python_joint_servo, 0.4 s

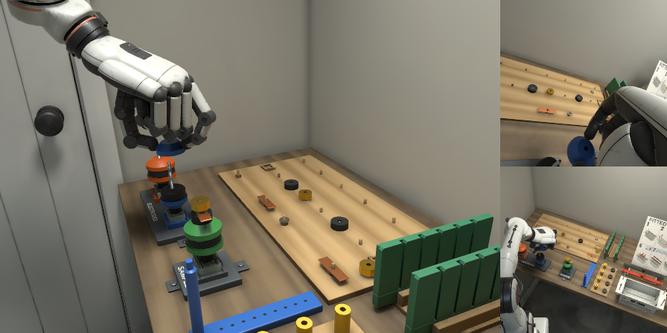R joints -3 -15 130 -58 57 68, 506 -75 1008, 7 1 -100, 58 -82 4, 23, tips 24 36 155, 24 97 156, 9 64 90, -15 61 80, -31 59 73. Torso joints 453. Camera 155 -610 1228, 65 66 -38, 69 -72 -5
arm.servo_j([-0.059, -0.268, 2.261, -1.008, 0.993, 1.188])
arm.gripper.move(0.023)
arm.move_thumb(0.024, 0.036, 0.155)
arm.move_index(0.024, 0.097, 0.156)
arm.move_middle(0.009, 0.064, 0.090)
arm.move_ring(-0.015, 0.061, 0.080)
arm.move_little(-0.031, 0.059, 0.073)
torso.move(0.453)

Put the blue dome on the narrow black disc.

arm.servo_j([-0.084, -0.301, 2.291, -0.996, 1.016, 1.180])
arm.gripper.move(0.008)
arm.move_thumb(0.025, 0.047, 0.151)
arm.move_index(0.025, 0.088, 0.153)
arm.move_little(-0.031, 0.059, 0.072)
